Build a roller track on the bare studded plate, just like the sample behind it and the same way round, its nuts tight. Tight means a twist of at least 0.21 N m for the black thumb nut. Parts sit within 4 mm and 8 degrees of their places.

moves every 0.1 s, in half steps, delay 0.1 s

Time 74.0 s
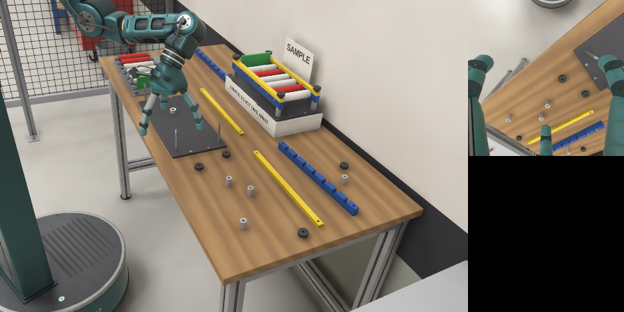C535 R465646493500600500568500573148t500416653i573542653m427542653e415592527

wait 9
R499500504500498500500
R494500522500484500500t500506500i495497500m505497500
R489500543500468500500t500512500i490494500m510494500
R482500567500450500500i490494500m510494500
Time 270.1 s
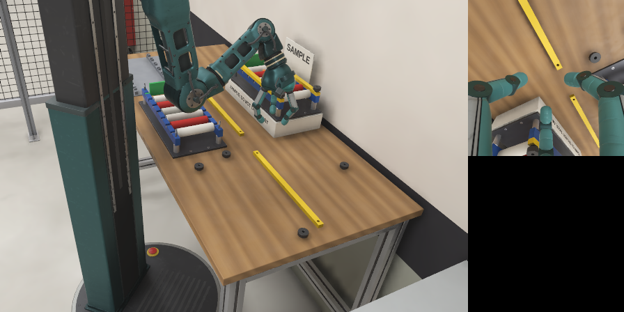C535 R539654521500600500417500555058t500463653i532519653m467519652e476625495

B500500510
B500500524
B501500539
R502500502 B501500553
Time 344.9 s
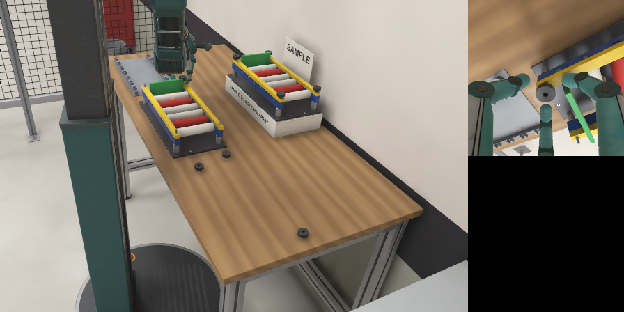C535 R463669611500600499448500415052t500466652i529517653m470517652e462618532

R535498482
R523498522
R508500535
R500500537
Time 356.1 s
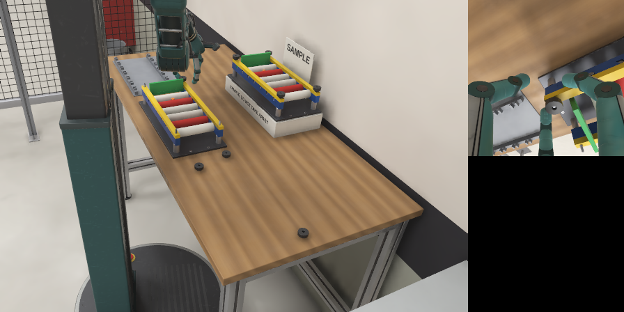C535 R470669615500600500448500415057t500466652i529517653m464521654e464617533

R502500518m513493497
R469498517
R447498483m499501500
R447500442m495503501
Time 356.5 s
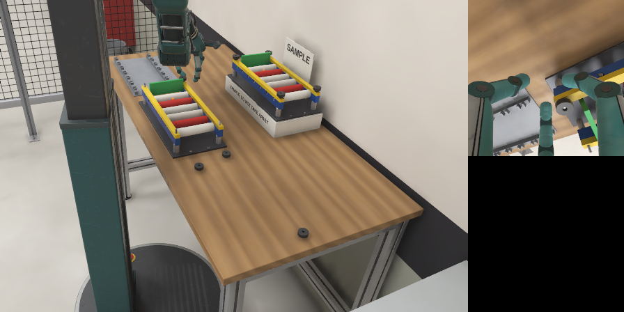C535 R468669618500600500447500415047t500466652i529517653m476514651e464615538

R489502429
R535500443
R540500485
R520500524
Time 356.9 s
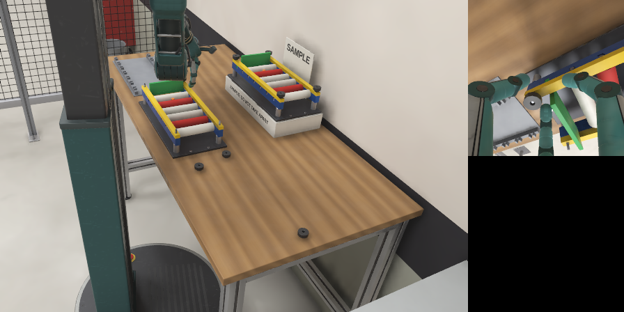C535 R468669606500600501447501415051t500466652i529517653m471517652e463620526

R502500536
R498498539
R508500537m507496499
R520500535m509495499
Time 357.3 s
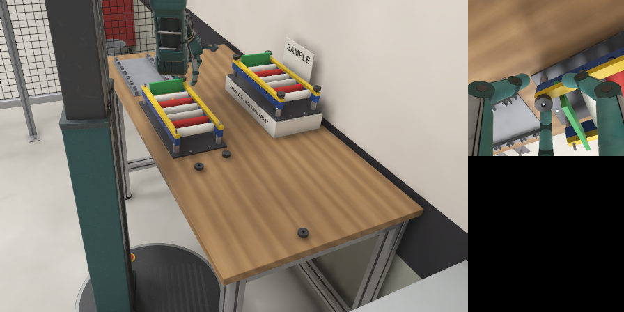C535 R468669611500600500448500414057t500466652i529517653m463521654e464619531

R530502526m511494498
R530500518m512493498
R502500518m512493497
R469498517m506496499
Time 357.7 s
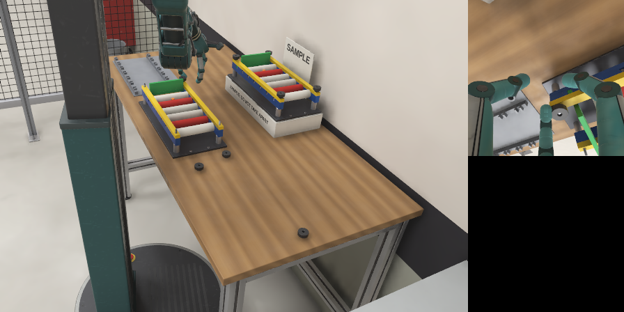C535 R473669617500600500447500415051t500466652i529517653m472516652e465616536

R447500483m498501500
R447500442m495503501
R489500429
R533500444
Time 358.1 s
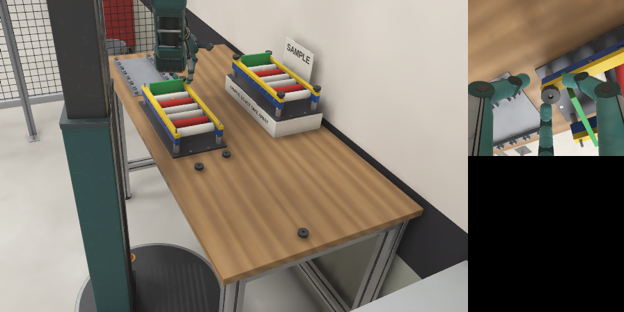C535 R463669611501600500448501415050t500466652i529517653m472516652e462618532

R540500485
R520500524
R502500536
R498498539
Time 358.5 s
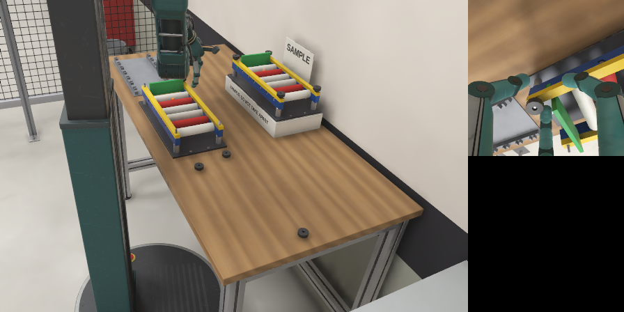C535 R469670608500600499448499415055t500466652i529517653m467519653e464620528

R508498539502502500500m506496499
R520498537m509495499
R530500533m511493498
R529500529m513492498
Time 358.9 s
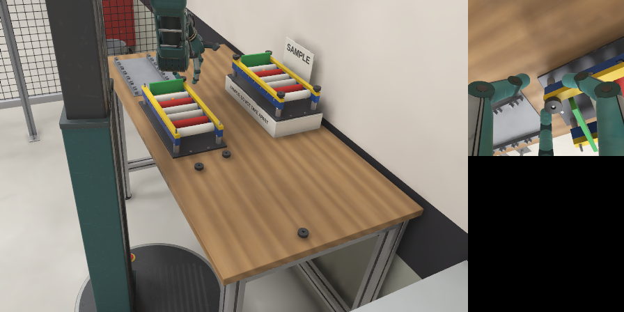C535 R470669615500600500448500415057t500466652i529517653m463521654e464617533

R487500515m512493497
R445498500m503498499
R442500476m497502500
R464500457m495503501
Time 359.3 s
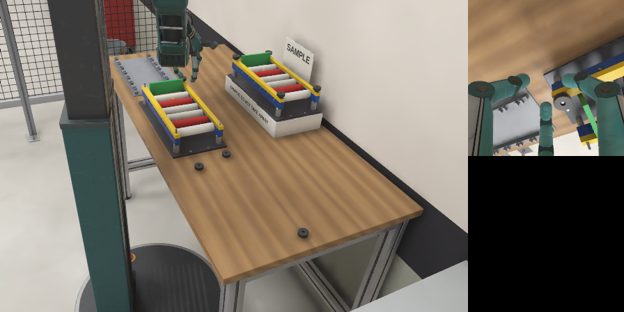C535 R465669617500600500448500415048t500466652i529517653m475514651e463615537

R487500466
R499500486
hold
hold
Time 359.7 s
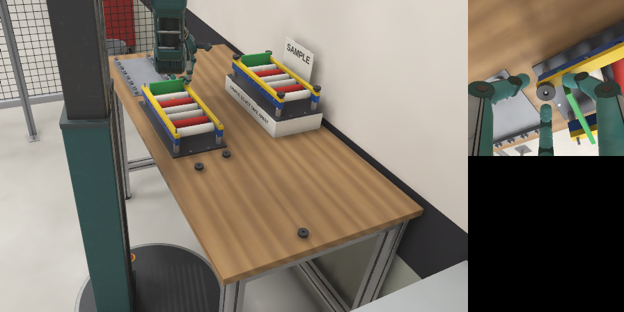C535 R463669611500600500447500415051t500466652i529517653m471517652e462618531

hold
hold
R500498500500474500500t500505500i495497500m504498500
R502500500500450500500
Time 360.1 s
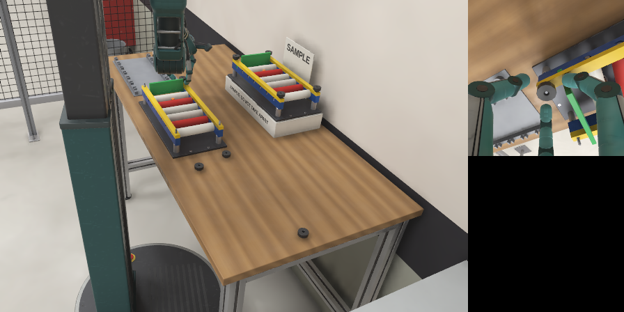C535 R462669612500600500449500414051t500466652i529517653m471517652e462618531

R502500500500440500500t500505500i495497500
R500500502500444500500t500505500i495497500m504498500
R500500500500466500500t500505500i495497500m504498500
Rt500505500i495497500m504498500
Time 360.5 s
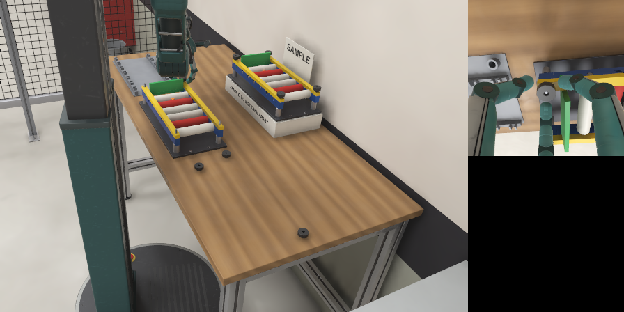C535 R462669612501600500488500401039t500473652i523513653m475514652e464619529

Rt500505500i495497500m504498500
R500500500500502502500t500505500i495497500m504498500
Rt500505500i495497500m504498500
R500500500500502500500t500505500i495497499m504498500
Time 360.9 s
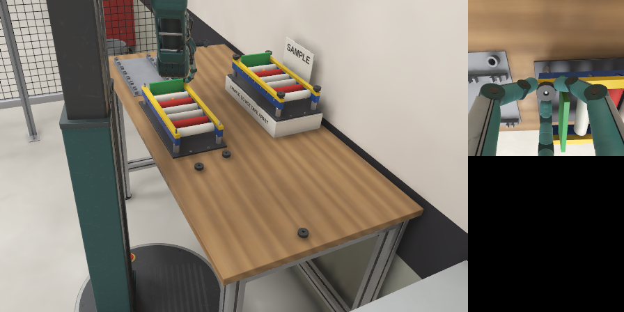C535 R462669612500600500489500401027t500479652i518510653m480512652e464619529

Rt500501500i499500499m504498500
R500500500500502500500t500505498i493496497m505497498
Rt500513494i482489490m516491492
R500500500500506500500t500518491i476486486m520488488
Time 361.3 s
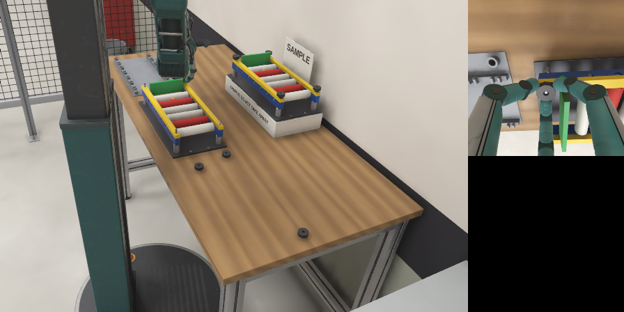C535 R462669612500600500488500401024t500481653i517510653m482511653e464619529

R500500500500528500500i478487486
R500500500500550500500i478487487
R500498500500558500500t500516492
R498498500500556500500t500518491i476486485m522487487
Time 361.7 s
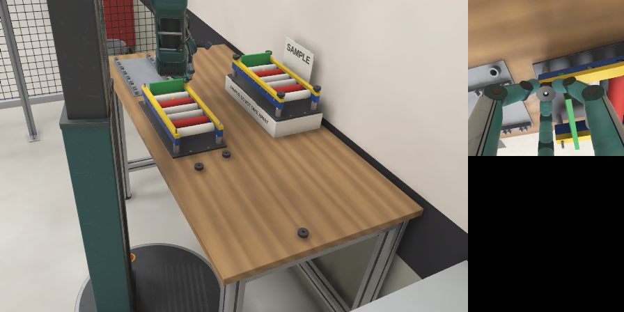C535 R463669611500600500464500407021t500482652i516509652m482510652e463619529

R498498500502536500500t500520489i474485482m525486484
R500498500502514500500t500523487i471483479m527485481
Rm527485482
Ri471483480
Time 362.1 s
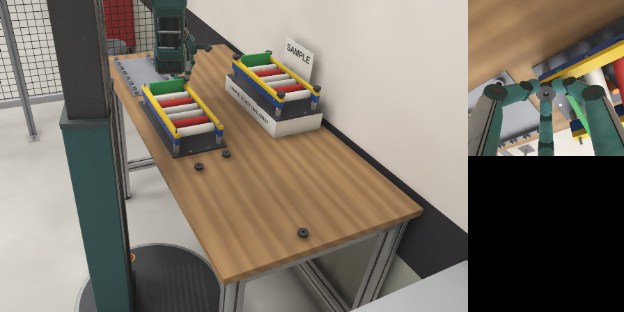C535 R463670611500600501445500417021t500482652i516509652m483510652e462618531

Rt500522488
hold
hold
R498496500
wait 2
Rt500512495i484491492m514492493
Rt500499500i499500500m501500500
Ri501500500m499500500
Rt500499500i501501500m499501500
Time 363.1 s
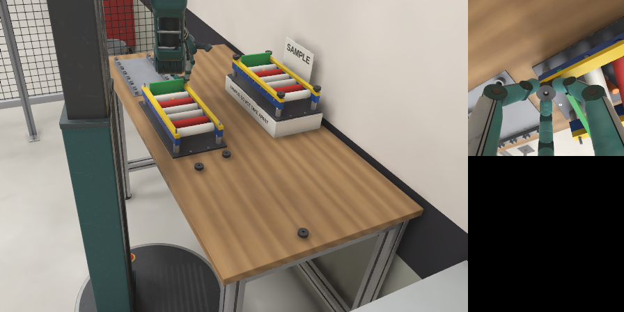C535 R462669611500600501445500416024t500480653i517510653m482510652e461618531

R500498500t500499499i501500499m499501499
Rt500498500i501501499m498501500
Rt500496500i502501499m497502500
Rt500497500i502501499m498501500
Rm499500500
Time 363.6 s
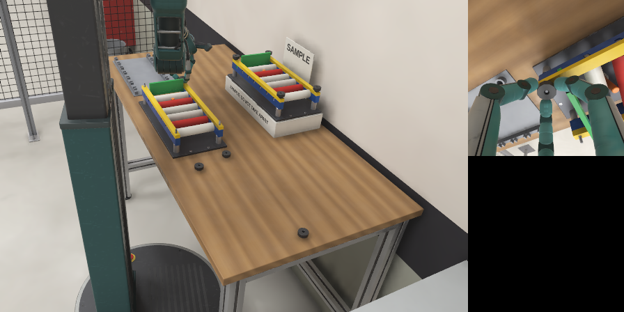C535 R462669612500600501445501417029t500478652i519511653m480512652e461618531

Rt500499500i502501500
Rt500499500
hold
R500500500498486500500m499500500
R500500500498460500500
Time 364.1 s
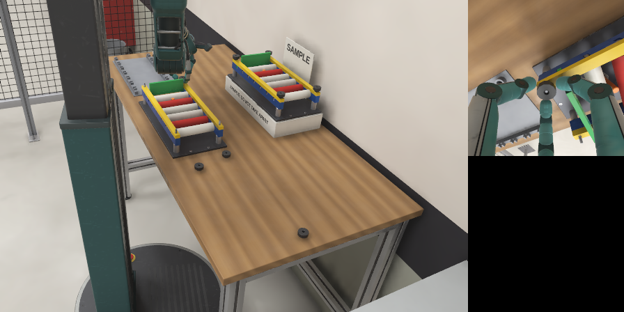C535 R462669612500600500446500416033t500475652i521512652m479512652e461618531

R500500500500442500500
R502500500502436500500
R502498500502448500500
R502500500500474500500
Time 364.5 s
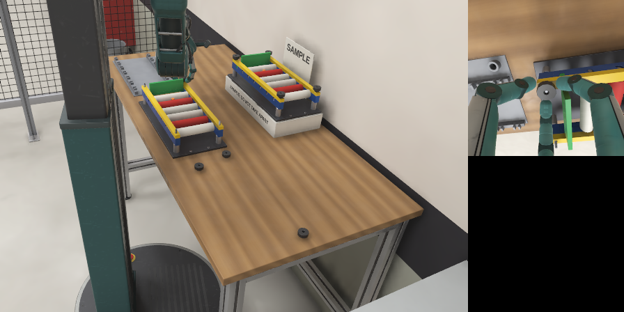C535 R462669612500600500484500401033t500475652i522512652m478513652e464619529

hold
hold
hold
hold
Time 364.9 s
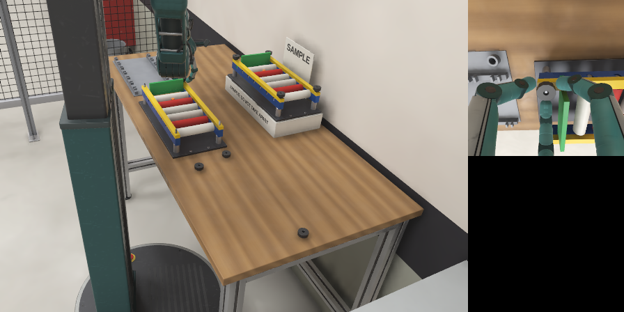C535 R462669612500600500490500400033t500475652i522512652m478513652e464619529

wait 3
R500502500t500504500i496498500m503498500
R500502500500502500500
Rt500504500i496498500m503498500
R500498498500502500500t500504500i496497500m504498500
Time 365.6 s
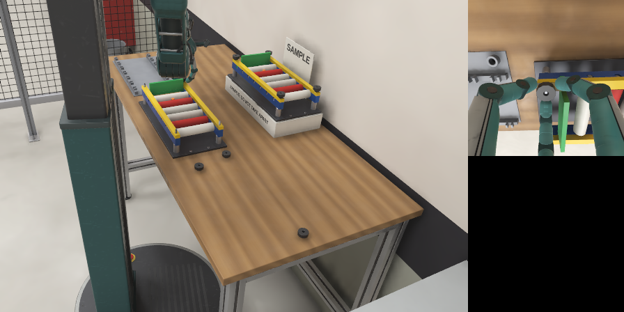C535 R463669612500600500490500401029t500478652i519511652m480512652e464619529

Rt500504500i496498500m499500500
R500500500500502500500t500499500i495497500
Rt500505498i494496497m506496497
R500500500500506500500t500513493i484491490m517490491
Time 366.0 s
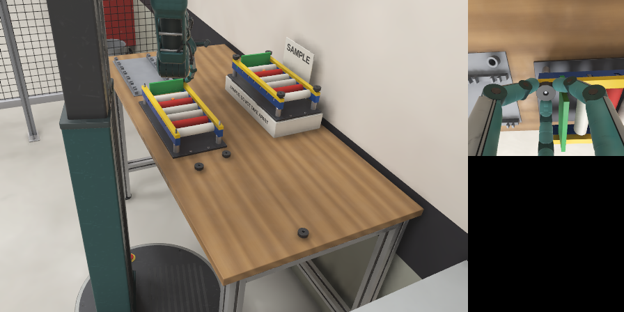C535 R463669612500600500488500401025t500480653i517510653m480511653e464619529

R500500500500528500500t500518491i479488486m522487488
R500500500500550500500t500517492m520488489
R498498500500560500500t500518491i478487486m523487487
R498498500500558500500t500520490i476486484m525485485
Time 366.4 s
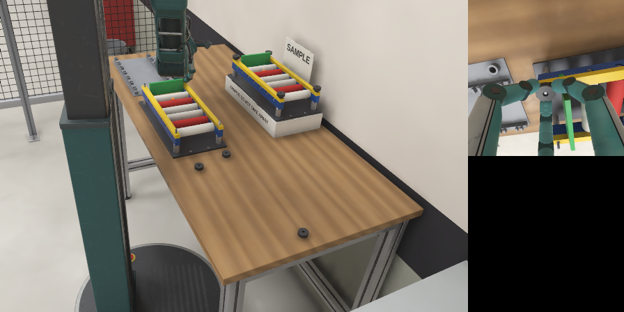C535 R463669611500600500469500405022t500481652i515509652m482510652e463619529

R498498500502536500500t500522488i474484481m528484482
R498498500502514500500
hold
hold
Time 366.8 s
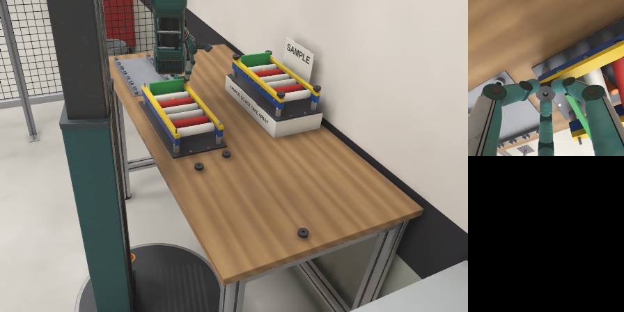C535 R463669611500600501445500417021t500481652i515509652m482510652e462618531

R498498502t500517491i480488487m522487487
Rt500506498i493496497m508495497
Rt500499500i501500500m499500500
Rt500499500
Rt500498500i501500500m498501500
Rt500498499i501500499
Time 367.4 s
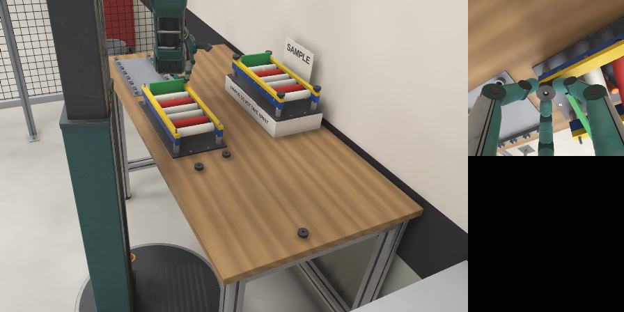C535 R463669611500600501445500417025t500480652i517510653m481511652e461618531

Rt500497500i501501499m498501500
Rt500498500
Rm500500499
hold
R500498498498496500500
R502498498498474500500
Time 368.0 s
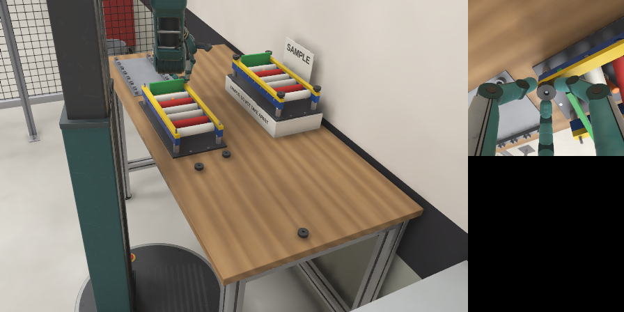C535 R462669612500600501445500417030t500477652i519511652m479512652e461618531

R502500500500448500500i501501500m500500501
R502502500500436500500t500499500i502501500m499500501
R500500500500440500500i502501501
R500500500502462500500t500498501i502501501
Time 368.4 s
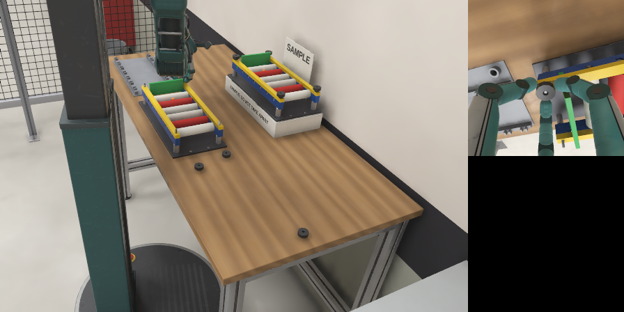C535 R462669611500600500474500404030t500477652i520511652m479512652e463619529

hold
hold
Rm499500500
Rt500504500i497499500m502499500
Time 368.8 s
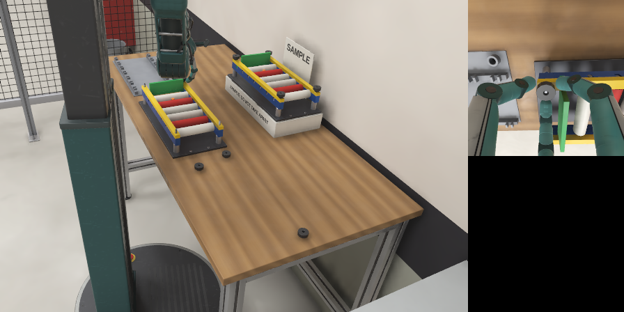C535 R462669611500600501490501400033t500475653i521512653m479512652e464620528

Rt500506500i496497500m504498500
Rt500506500
R500500500498502500500t500506500i495497500m504498500
Rt500501499i495497500m499500500
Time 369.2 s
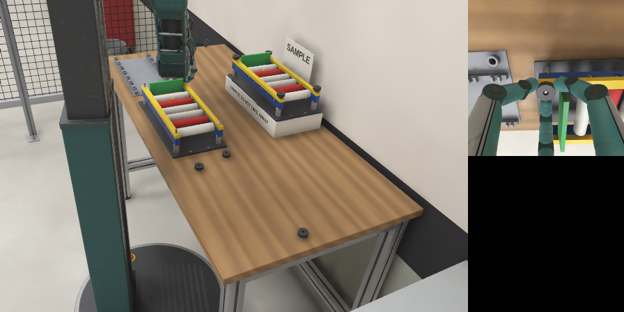C535 R462669611500600500490500401026t500479653i518510653m481511653e464620528

R500500500500502500500t500506497i493496497m507496497
Rt500515492i483490489m518489490
R500500500500502500500t500519491i479488486m523487487
R500500500500506500500
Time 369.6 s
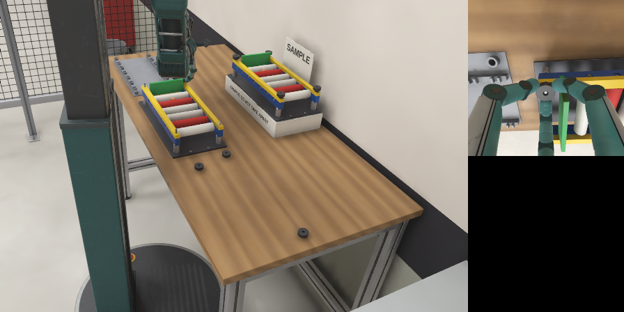C535 R463669611500600500488500401023t500481652i516509652m482511652e464619529

R500498500500528500500t500517492i481489489
R500498498500550500500t500517491i480489487m523487486
R498498498500560500500t500519490i477487485m526485484
R500498500500558500500t500522488i474486482m527484482
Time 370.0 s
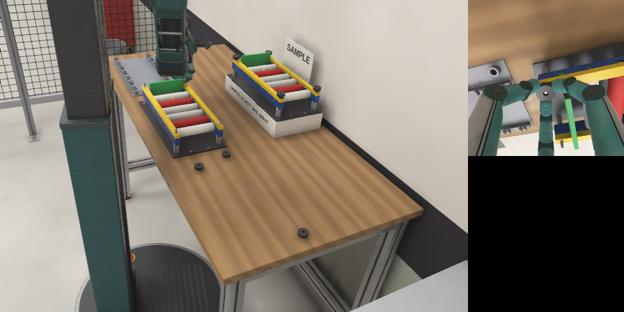C535 R463669611500600500464500407021t500482652i516509652m482510652e463619529

R500498500500538500500t500523487i473485481m528484481
Ri473485481
Rt500522488
hold
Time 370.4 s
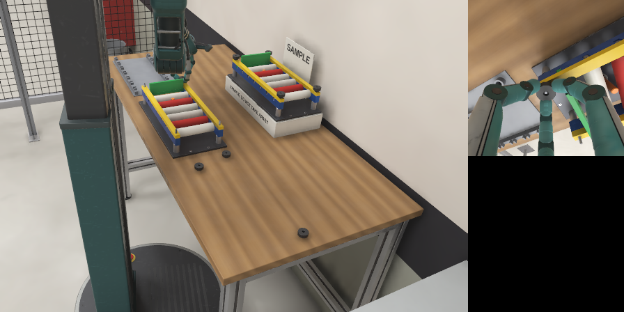C535 R463669611500600500445500416021t500482652i515509652m483510652e462618532

hold
hold
R500496500
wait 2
R498496500t500512495i485492492m515491492
Rt500499500i499500500m501500500
Ri501500500m499500500
Rt500499500i501500500m499501500
Rt500499499i501500499m498501499
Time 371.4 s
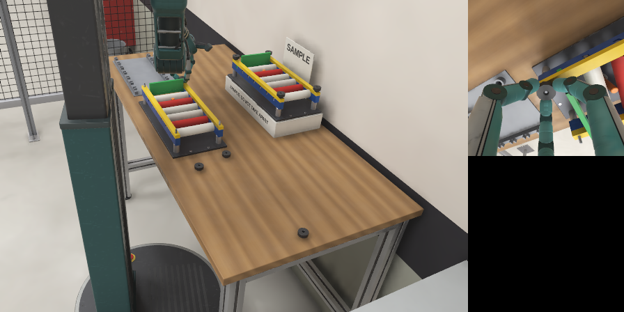C535 R462669612500600500445500416024t500480653i517510653m481511652e461618532

Rt500498499i501501499
Rt500496500i502501499m497502500
Rt500497500m499501500
hold
Rt500499500i502501500
hold
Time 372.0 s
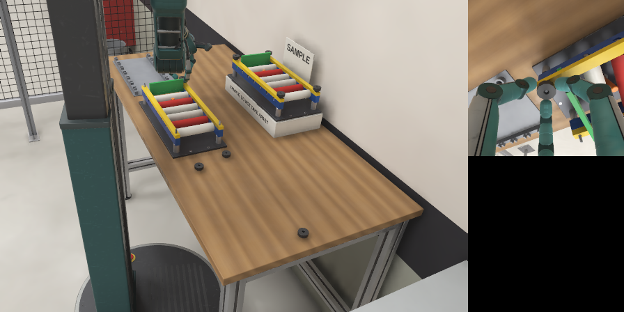C535 R462669612500600500445500417032t500476652i521512652m479512652e461618532

Rm499500501
R502500500500486500500t500499501i501500501
R502500500500460500500
R500500500500440500500t500499500
R500500500500434500500
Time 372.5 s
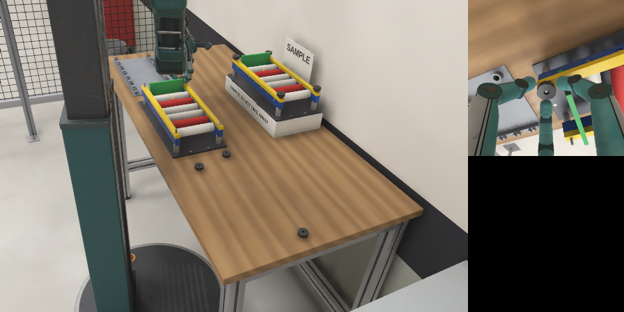C535 R462669612500600499462499408034t500475653i522513653m478513653e462618531

R500498500502450500500
R502498500502476500500
hold
hold
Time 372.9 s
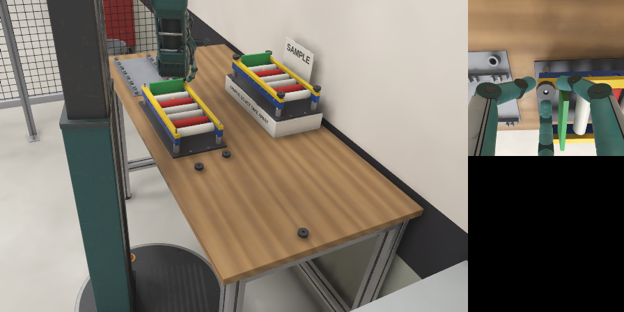C535 R462668612500600500490500400034t500475652i522513653m478513653e464619529

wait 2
R500502500
hold
R500502500
hold
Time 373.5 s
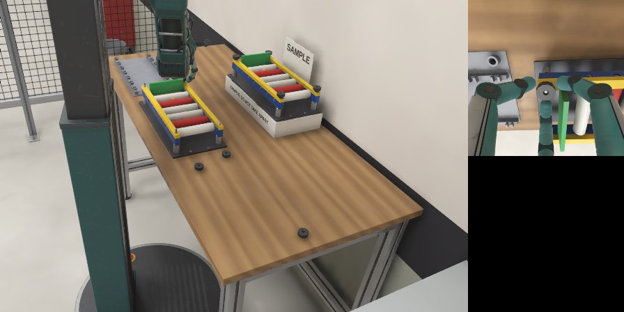C535 R462669612500600500490500400034t500475652i522513653m478513653e464619529

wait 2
Rt500504500i495497500m505497500
hold
R500500500500502500500t500504501i495497500m505497500
Rt500504500i495497499m501499499
R500500500500502500500t500505500i497498499
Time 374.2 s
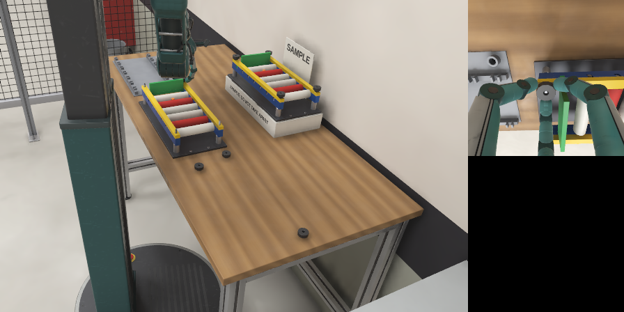C535 R462669611500600500490500401026t500478652i518510653m481511653e464619528

Rt500503499i499500499
R500500500500502500500t500509496i488493494m513492494
R500498498500506500500t500517491i478487486m524486486
R500498498500528500500t500523487i470483479m531482479
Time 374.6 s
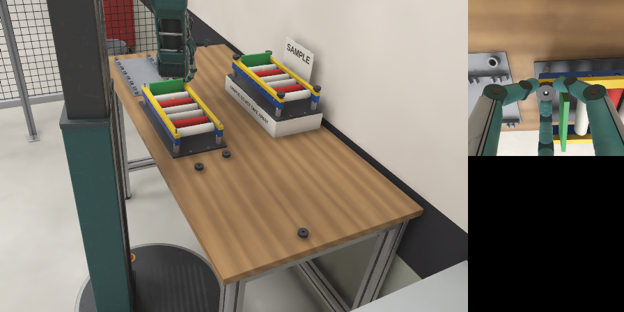C535 R463669612500600500488500401024t500481653i517510653m481511652e464619529

R500498500500550500500m530483480
R500498500500560500500i472484480
R500498500500558500500i472484481m529483481
R498498500500538500500i473485481
